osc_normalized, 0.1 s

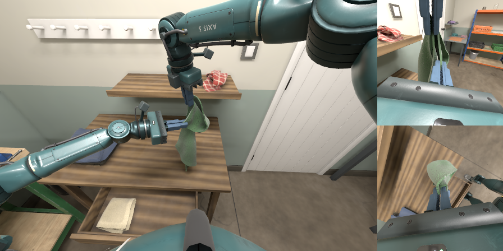R 532 24 1190, 12 -16 -98, -76 -65 1, 6. L 503 43 1114, 39 -91 -12, -91 -36 -20, 3. Base. Head 3 40. Camera 114 4 1435, 76 4 -64, 5 -100 0

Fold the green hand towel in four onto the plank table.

[0.003, 0.001, 0.001, 0.000, 0.000, 0.000, 0.87, 0.002, -0.001, -0.014, 0.000, 0.000, 0.000, 1.00, 0.000, 0.000, 0.000, 0.000, 0.000]
